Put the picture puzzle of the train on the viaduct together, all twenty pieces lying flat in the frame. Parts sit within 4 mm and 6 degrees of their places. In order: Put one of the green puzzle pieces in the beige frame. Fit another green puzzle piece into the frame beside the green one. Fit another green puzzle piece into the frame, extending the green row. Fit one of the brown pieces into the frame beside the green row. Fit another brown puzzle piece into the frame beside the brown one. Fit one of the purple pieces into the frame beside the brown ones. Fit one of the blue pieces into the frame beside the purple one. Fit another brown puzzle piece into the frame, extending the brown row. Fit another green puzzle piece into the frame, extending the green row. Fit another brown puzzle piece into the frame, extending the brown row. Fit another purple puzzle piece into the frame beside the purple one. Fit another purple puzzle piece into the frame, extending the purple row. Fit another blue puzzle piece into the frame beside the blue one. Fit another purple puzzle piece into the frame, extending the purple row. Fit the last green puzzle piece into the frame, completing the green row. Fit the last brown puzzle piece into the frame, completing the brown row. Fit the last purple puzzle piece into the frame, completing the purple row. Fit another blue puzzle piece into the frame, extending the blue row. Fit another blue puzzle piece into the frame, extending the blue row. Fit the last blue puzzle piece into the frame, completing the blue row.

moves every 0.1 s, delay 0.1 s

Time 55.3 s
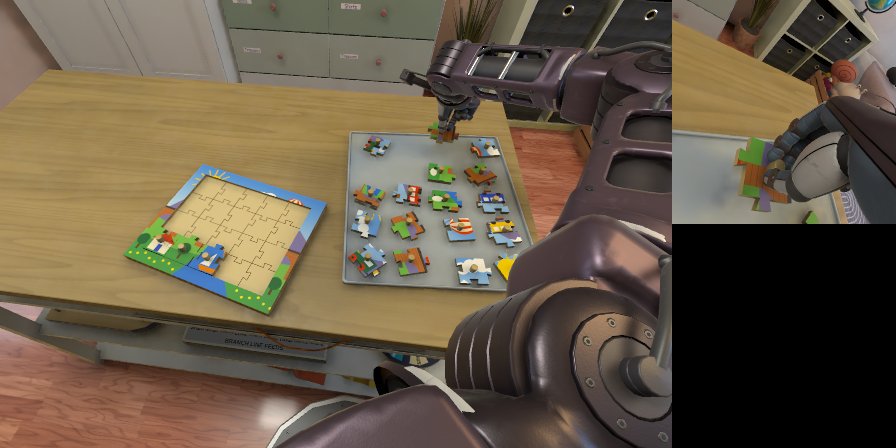C555 R558613390500600500563500578005t513529604i519547605m505546605r492534550l482534545e578549317 E466555

R447497479500483500500e494495504
R445499478500483500500e490493507
R443499477500482500500
R442499477500482500500
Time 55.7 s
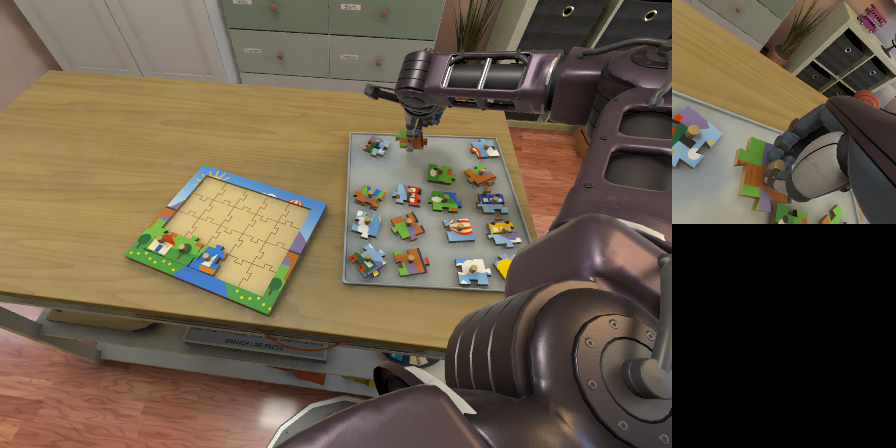C555 R538613383501600500544500590005t513529604i519547605m505546605r492534550l482534545e576548318 E466555

R442500476500482500500
R442500477500482500500
R442500477500481500500
R442499477500481500500e471496514
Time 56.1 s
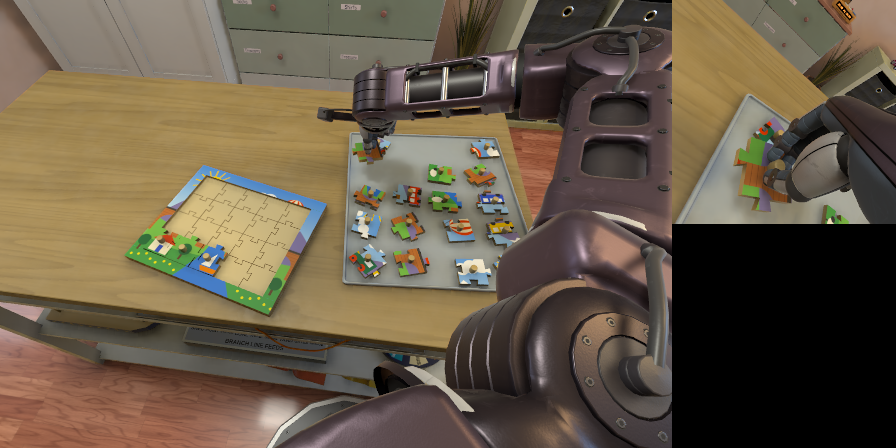C555 R515613374501600501520499598005t513529604i519547605m505546605r492534550l482534545e568547323 E466555

R442499477500482500500e467494514
R444499477500482500500e465496513
R444499477500482500500e466496511
R443499477500482500500e463498510
